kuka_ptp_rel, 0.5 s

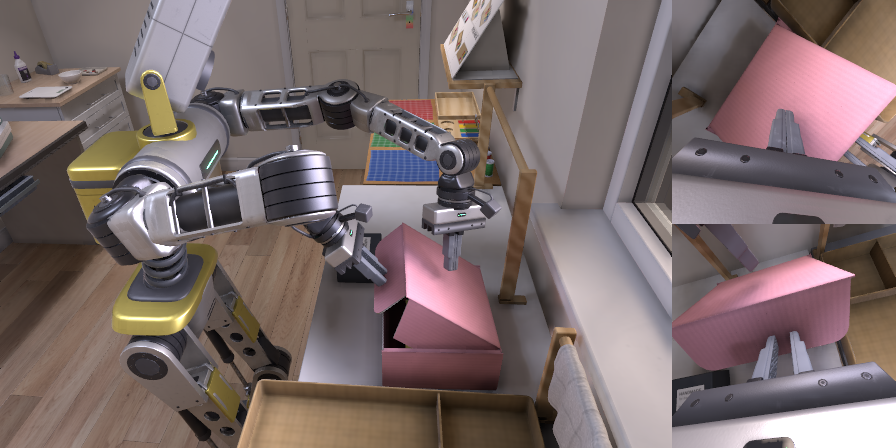R joints 112 17 -125 128 -129 75 125, 418 -66 203, 65 -4 -76, -6 -100 0, 19. L joints 96 -2 -109 45 121 -72 -25, 557 -44 212, -3 -25 -97, -91 -39 13, 0. Torso joints 434. Base. Camera 418 -803 810, -9 83 -55, 100 6 -6

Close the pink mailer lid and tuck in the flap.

R: PTP_REL {A1 0.26, A2 0.18, A3 0.02, A4 0.05, A5 0.23, A6 -0.19, A7 -0.55}
L: PTP_REL {A1 -0.59, A2 -0.82, A3 0.04, A4 -1.43, A5 -0.10, A6 -0.11, A7 -0.50}
L: GRIP(4.6)
